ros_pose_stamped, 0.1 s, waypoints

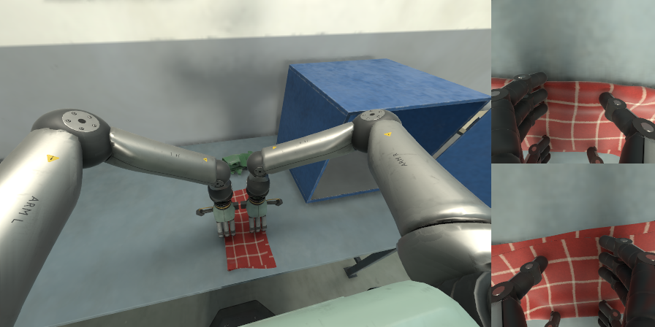R 460 -126 26, -1 1 -100, -100 7 1, 65, tips 0 -42 145, 23 40 147, 0 41 147, -23 41 146. L 467 -9 27, -1 -1 -100, 100 -6 -1, 66, tips 0 43 145, 23 -41 146, 0 -40 146, -23 -41 146. Base. Head -12 45. Camera 136 -17 692, 69 -15 -71, -21 -98 0
right_pose: {position: {x: 0.4603, y: -0.1261, z: 0.0259}, orientation: {x: 0.681, y: -0.732, z: -0.005, w: 0.001}}
right_gripper: {position: 0.0654}
right_thumb: {thumb_x: 0.0000, thumb_y: -0.0423, thumb_z: 0.1449}
right_index: {index_x: 0.0230, index_y: 0.0403, index_z: 0.1465}
right_middle: {middle_x: 0.0000, middle_y: 0.0408, middle_z: 0.1467}
right_ring: {ring_x: -0.0230, ring_y: 0.0408, ring_z: 0.1464}
left_pose: {position: {x: 0.4666, y: -0.0090, z: 0.0271}, orientation: {x: -0.728, y: -0.685, z: 0.006, w: 0.001}}
left_gripper: {position: 0.0659}
left_thumb: {thumb_x: 0.0000, thumb_y: 0.0431, thumb_z: 0.1452}
left_index: {index_x: 0.0230, index_y: -0.0407, index_z: 0.1465}
left_middle: {middle_x: 0.0000, middle_y: -0.0405, middle_z: 0.1464}
left_ring: {ring_x: -0.0230, ring_y: -0.0410, ring_z: 0.1463}
base: {forward: 0.0000, left: 0.0000, turn_left: 0.000}
head: {pan: -0.209, tilt: 0.784}

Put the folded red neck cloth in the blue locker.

right_pose: {position: {x: 0.4603, y: -0.1265, z: 0.0201}, orientation: {x: 0.681, y: -0.733, z: -0.004, w: 0.000}}
right_gripper: {position: 0.0657}
right_thumb: {thumb_x: 0.0000, thumb_y: -0.0426, thumb_z: 0.1448}
right_index: {index_x: 0.0230, index_y: 0.0411, index_z: 0.1465}
right_middle: {middle_x: 0.0000, middle_y: 0.0412, middle_z: 0.1467}
right_ring: {ring_x: -0.0230, ring_y: 0.0409, ring_z: 0.1464}
left_pose: {position: {x: 0.4665, y: -0.0095, z: 0.0213}, orientation: {x: -0.728, y: -0.685, z: 0.006, w: 0.001}}
left_thumb: {thumb_x: 0.0000, thumb_y: 0.0420, thumb_z: 0.1452}
left_index: {index_x: 0.0230, index_y: -0.0411, index_z: 0.1465}
left_middle: {middle_x: 0.0000, middle_y: -0.0408, middle_z: 0.1464}
left_ring: {ring_x: -0.0230, ring_y: -0.0415, ring_z: 0.1462}
base: {forward: -0.0001, left: -0.0001, turn_left: 0.000}
head: {pan: -0.199, tilt: 0.784}
